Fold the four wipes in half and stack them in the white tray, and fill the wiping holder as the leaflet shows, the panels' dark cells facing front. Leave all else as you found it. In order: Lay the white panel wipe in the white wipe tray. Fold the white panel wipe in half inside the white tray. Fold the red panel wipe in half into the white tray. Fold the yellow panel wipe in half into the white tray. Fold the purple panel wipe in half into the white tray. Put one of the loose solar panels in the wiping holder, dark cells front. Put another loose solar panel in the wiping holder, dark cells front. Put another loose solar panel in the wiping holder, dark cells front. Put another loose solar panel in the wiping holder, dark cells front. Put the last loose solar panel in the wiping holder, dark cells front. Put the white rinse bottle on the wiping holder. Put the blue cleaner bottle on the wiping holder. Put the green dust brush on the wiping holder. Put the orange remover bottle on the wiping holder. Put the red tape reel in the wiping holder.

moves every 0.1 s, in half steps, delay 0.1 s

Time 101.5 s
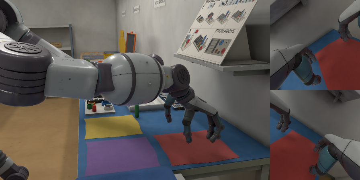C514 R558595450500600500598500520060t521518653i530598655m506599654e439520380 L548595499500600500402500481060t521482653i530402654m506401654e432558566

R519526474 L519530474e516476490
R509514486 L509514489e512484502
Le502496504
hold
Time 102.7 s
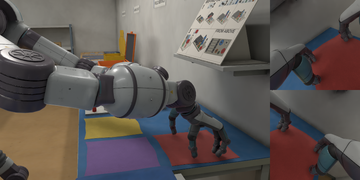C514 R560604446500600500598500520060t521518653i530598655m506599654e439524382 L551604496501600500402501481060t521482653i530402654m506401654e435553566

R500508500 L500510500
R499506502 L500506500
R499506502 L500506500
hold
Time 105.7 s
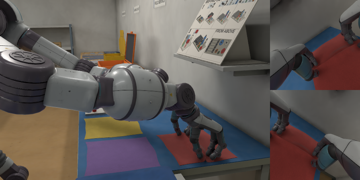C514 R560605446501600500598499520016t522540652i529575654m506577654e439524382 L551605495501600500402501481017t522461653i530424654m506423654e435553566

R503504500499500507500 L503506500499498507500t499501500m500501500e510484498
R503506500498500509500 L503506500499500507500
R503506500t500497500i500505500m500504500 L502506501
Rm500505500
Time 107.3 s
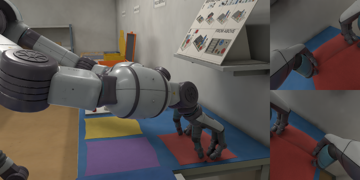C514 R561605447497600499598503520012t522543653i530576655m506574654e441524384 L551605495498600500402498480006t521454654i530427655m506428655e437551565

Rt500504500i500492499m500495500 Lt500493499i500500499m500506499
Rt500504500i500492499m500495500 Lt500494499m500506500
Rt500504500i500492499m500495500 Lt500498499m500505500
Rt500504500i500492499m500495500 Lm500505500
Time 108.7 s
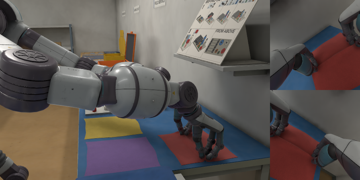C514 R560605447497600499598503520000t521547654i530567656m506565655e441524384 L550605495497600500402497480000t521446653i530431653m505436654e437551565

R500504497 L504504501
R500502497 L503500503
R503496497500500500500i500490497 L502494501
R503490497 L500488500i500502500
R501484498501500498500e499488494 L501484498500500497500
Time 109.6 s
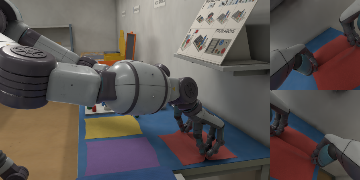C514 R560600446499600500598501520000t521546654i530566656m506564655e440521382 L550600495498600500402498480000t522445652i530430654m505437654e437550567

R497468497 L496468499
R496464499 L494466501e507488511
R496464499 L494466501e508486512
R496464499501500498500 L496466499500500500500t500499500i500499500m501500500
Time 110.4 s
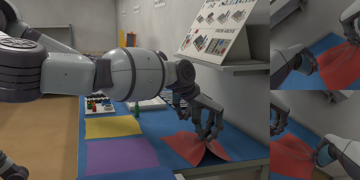C514 R558586446500600500598500520000t521547654i530566656m506564655e438516377 L548586495500600500402500480000t522446653i530429654m506436654e439546570

R498480499 L497482500
R498490499 L499492502
R500498500 L500496500
Re501490498
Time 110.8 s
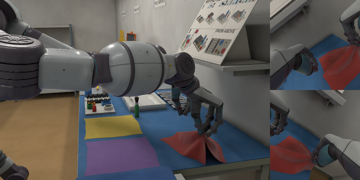C514 R558582446500600500598500520000t521547654i530566656m506564655e438515377 L548582495500600500402500480000t522445653i530429654m506436654e440546571

hold
hold
hold
hold
L501504498t500500499
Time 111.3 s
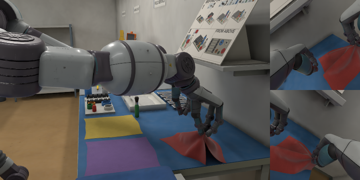C514 R558582446500600500598500520000t521547654i530566656m506564655e438514376 L548582495500600500402500480000t522445653i530429654m506436654e440545571

L501508498t500508501i500494501m499492501
L500512500501500498500t500522502i500482502m499477503
L500516500t500530501i500476501m500475501
L501518498t500528500i500481500m500476499
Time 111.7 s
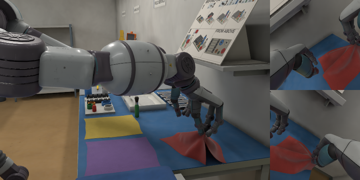C514 R558582446500600500598500520000t521547654i530566656m506564655e438514377 L548584495500600500402500480031t522465654i530412656m505416656e439546570

L501516498i500490499
L501516498
L501516498
L501516498
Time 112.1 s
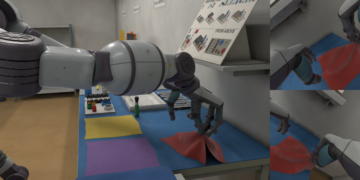C514 R558582446500600500598500520000t521547654i530566656m506564655e438514377 L548588495500600500402500480060t522482654i530402655m506402655e439548569

L501514498
L501516498
L501516498e499500502
L501516496
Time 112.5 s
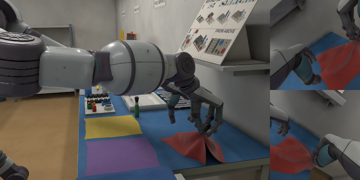C514 R558582446500600500598500520000t521547654i530566656m506564655e438514377 L549591494500600501402500480060t522482654i530402655m506402655e438548569

L502512494
L503512490498500499500
L503512490
L502514488e503496493
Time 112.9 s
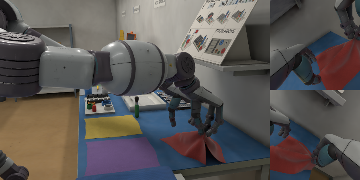C514 R558582446500600500598500520000t521547654i530566656m506564655e438514377 L549593493501600500402501480060t522482654i530402655m506402655e438548568

L502512488e507488495
L504510488e508484496
L504510488e509486495
L503514487e508488493
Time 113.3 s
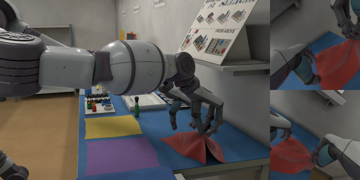C514 R558582446500600500598500520000t521547654i530566656m506564655e438514377 L550596490501600500402501480060t522482654i530402655m506402655e439547566

L503512487e507488495
L500508490e507486498
L499506494e507486501
hold
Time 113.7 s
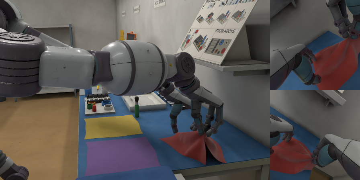C514 R558582446500600500598500520000t521547654i530566656m506564655e438514377 L550598488501600500402501480060t522482654i530402655m506402655e441543565

L501502498
hold
hold
hold
L499504502
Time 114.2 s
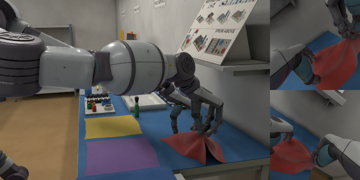C514 R558582446500600500598500520000t521547654i530566656m506564655e438514377 L551599488501600500402501480060t522482654i530402655m506402655e441543565

L499512502e505492504
L500520500e506488505
L502522501e506490502
L500522500
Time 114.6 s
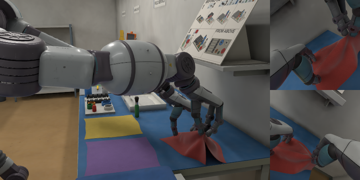C514 R558582446500600500598500520000t521547654i530566656m506564655e438514377 L550602488501600500402501480060t522482654i530402655m506402655e442541566

L500516500
L498512499e501498498
L500508500e506490502
L500506500e507486503
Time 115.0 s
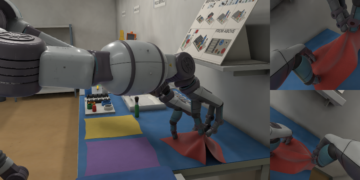C514 R558582446500600500598500520000t521547654i530566656m506564655e438514377 L551605488501600500402501480060t522482654i530402655m505402655e442540566

L500508500e506490502
Le503494503
Lt500500499
Lm501499500
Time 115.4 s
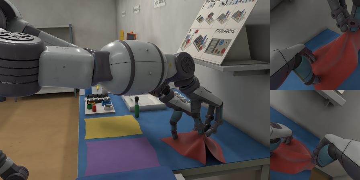C514 R558582446500600500598500520000t521547654i530566656m506564655e438514377 L551605488501600500402501480060t522482654i530402655m505402655e443539566

hold
Lt500497500i500502500m500501500
Lt500494500i500505500m500505500
Lt500490500i500509500m500509500
Lt500488500i500510500m500512500
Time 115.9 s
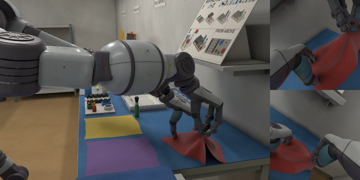C514 R558582446500600500598500520000t521547654i530566656m506564655e438514377 L550605488501600500402501480057t521482653i530405655m506404654e443539566

Lt500501500i500511500m500512500
Lt500499500i500501500m500499500
Lt501493499i500503499m500499499
Lt501488499i499505499m500500499
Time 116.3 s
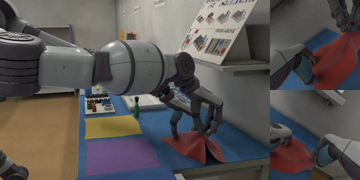C514 R558582446500600500598500520000t521547654i530566656m506564655e438514377 L550605487501600500402501480046t521479653i530413655m506412654e443539566

hold
hold
Lt501492499i500503499m500502500
Lt501492499m500502500
hold
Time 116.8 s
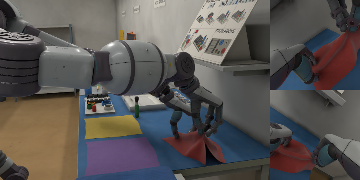C514 R558582446500600500598500520000t521547654i530566656m506564655e438514377 L550605487500600500402500480036t521473653i529419653m506415653e443539566

Lt501493499i500502500m500502500
Lt500493499
hold
Lt500494499i500502500m500502500
Lt500494499
Li500502500m500502500
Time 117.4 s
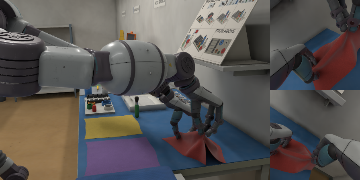C514 R558582446500600500598500520000t521547654i530566656m506564655e438514377 L550605487501600500402501480027t522467652i529422653m506418653e443539566

hold
L500504503502500501500t500495500i500502500m500501500
L500502503i500502500m500501500
Lt500496500i500503500m500502500
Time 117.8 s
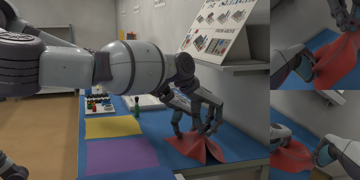C514 R558582446500600500598500520000t521547654i530566656m506564655e438514377 L550605488500600500402500481022t522463652i529423654m506420653e443539566

Li500503499m500503500
hold
Li500502500
Lt500501501i500500501
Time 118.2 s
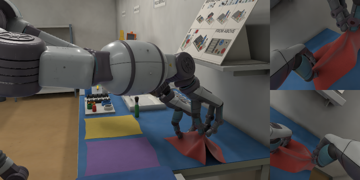C514 R558582446500600500598500520000t521547654i530566656m506564655e438514377 L550605488500600500402500480017t522461652i529426654m506423653e443539566

Lt500499500i500501500
Lt500496499i500503499m500502500
Lt500495499i500504499m500503500
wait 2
Lt500497499i500502500m500501500
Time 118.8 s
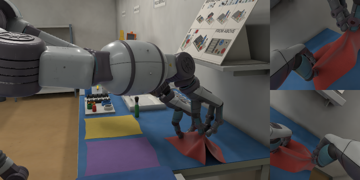C514 R558582446500600500598500520000t521547654i530566656m506564655e438514377 L550605488500600500402500480010t522458652i529429653m506426653e443539566

Li500502500m500501500
Li500503500
Lt500498500m500501500
Lt500498500m500501500
Lt500497500m500502500
Li500503499
Lt500497499
Lt500496499i500503499m500501500
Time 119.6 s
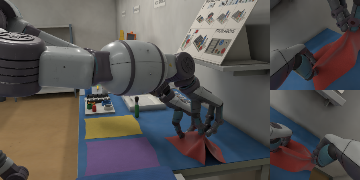C514 R558582446500600500598500520000t521547654i530566656m506564655e438514377 L550605488500600500402500480006t522456652i529431653m506428653e443538566

hold
Lm500501500
Li500503500
Lm500501500
hold
Lt500497500i500503499m500502500
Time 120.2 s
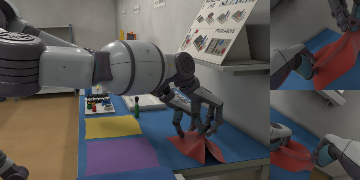C514 R558582446500600500598500520000t521547654i530566656m506564655e438514377 L551605488500600500402500480003t522454651i530432654m506429654e443538566

hold
Li500504499
Lt501496499m500502499
hold
L500500500i500504499m500503499
R500500500 L500496500
R500498500 L499490502i500504499
R500496500 L497484503t500495499i500504499
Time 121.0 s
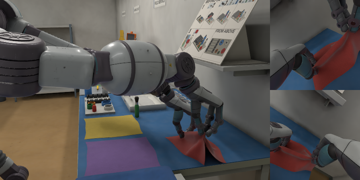C514 R558582446500600500598500520000t521547654i530566656m506564655e438514377 L550604488500600500402500480001t522454652i530433654m506431654e443538566

R500496500 L497480503
L499480504
R500498500 L499480507i500505499m500502500
R498496499 L498476509
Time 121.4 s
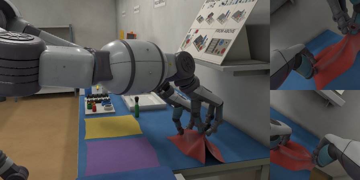C514 R558582446500600500598500520000t521547654i530566656m506564655e438514376 L550601489500600500402500480000t522453652i530433654m506432653e444537568

R498494499 L496470512t500494498
R497494500 L494466513i499505498m500503499
R497496500 L493464515
R497494500 L494464513e504482524
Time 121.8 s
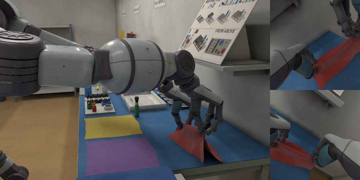C514 R558580446500600500598500520000t521547654i530566656m506564655e438513376 L549594491500600500402501480000t521454652i530434655m506433654e444535573

R497492497 L494464511
R497490497 L494466508
R494490498 L492466507
R494486498 L492464504
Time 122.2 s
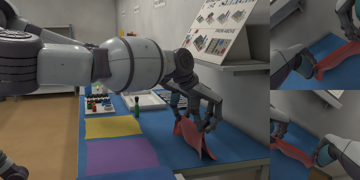C514 R557579446500600500598500520000t521547654i530566656m506564655e437513375 L548587493501600500402501480000t521454652i529434654m506433654e445533576

R494486498 L490464502
R493486499 L490466502
R491486498 L490466502e506482512
R493486497 L492468504
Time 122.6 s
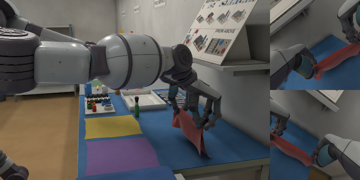C514 R555575445500600500598500520000t521547654i530566656m506564655e436511374 L546579494501600500402501480000t522454652i529434654m506433654e446529579

R495490496 L493474502
R497494497 L496482502
hold
hold
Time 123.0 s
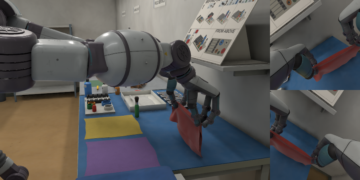C514 R554573445500600500598500520000t521547654i530566656m506564655e435511373 L544573494500600500402501480000t522453652i529434654m506433654e446528580

R501500498
hold
hold
hold
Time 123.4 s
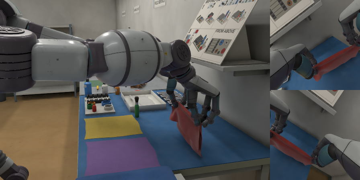C514 R554573445500600500598500520000t521547654i530566656m506564655e436511373 L544574494500600500402500480000t522453652i529434654m506433654e446528580

hold
hold
hold
hold
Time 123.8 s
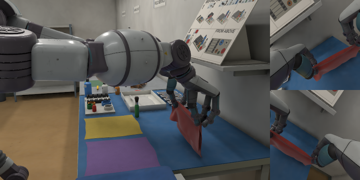C514 R554573445500600500598500520000t521547654i530566656m506564655e436511373 L544573494500600500402500480000t522453652i529434654m506433654e446528580

hold
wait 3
R496494502 L495494506
R491488508 L490486512
R485478516 L485476521
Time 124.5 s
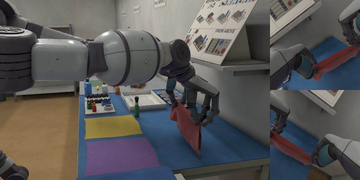C514 R554573446500600500598500520000t521547654i530566656m506564655e435511373 L544573495500600500402500480000t522453652i529434654m506433654e446528581

R481472523 L481472526
R480466525 L479470529
R479468526 L479472529
R480474535 L480476538e490490544
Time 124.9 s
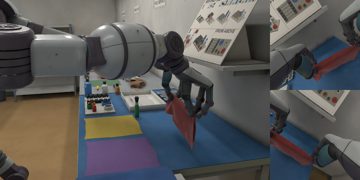C514 R549566451500600500598500520000t521547654i530566656m506564655e435509372 L539566500501600500402501480000t522453652i529434654m506433654e445526589

R481482549500500500500 L480482550e488492552
R482492563 L482490567e481498562
R482498576 L483498579e476504568
R484498580 L485498583e472502570
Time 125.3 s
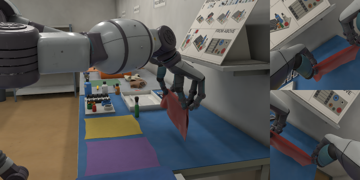C514 R545563464500600500598500520000t521547654i530566656m506564655e439509376 L535563513501600500402501480000t522453652i529434654m506433654e441526601

R483500581 L483502581e469504570
R484498580 L483500581e466502568
R481500580 L483500581e464500566
R483498581 L483498581e463498565
